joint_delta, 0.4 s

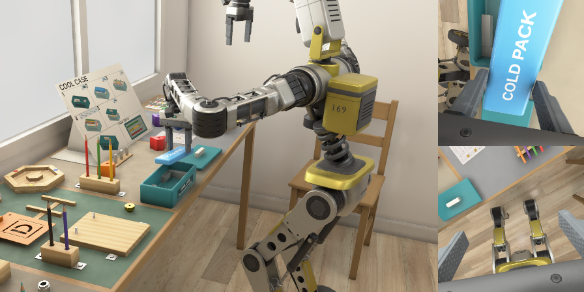R joints 145 11 -115 74 -36 97 -126, 402 -38 398, 0 0 -100, 0 -100 0, 110. L joints 53 79 -51 118 88 -102 137, 333 366 103, -11 4 -99, 98 17 -10, 55. Torso joints 363. Base. Camera -559 1428 654, 53 -77 -36, -81 -59 6

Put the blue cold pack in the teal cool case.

R500500500500500499500500 L501498500499499497501490 B470498583
